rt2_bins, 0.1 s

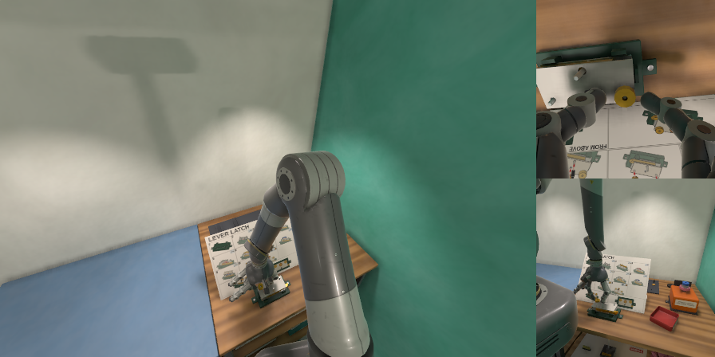R 419 117 79, 0 0 -100, -11 99 0, 39, tips 0 -35 177, 30 125 157, 0 28 179, -30 124 157. Base. Camera 28 144 905, 82 -13 -56, -15 -99 0

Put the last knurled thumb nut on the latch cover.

0 129 127 141 128 128 126 200 128 128 128 128 128 128 128 128 128 128 128 128 128 128 128
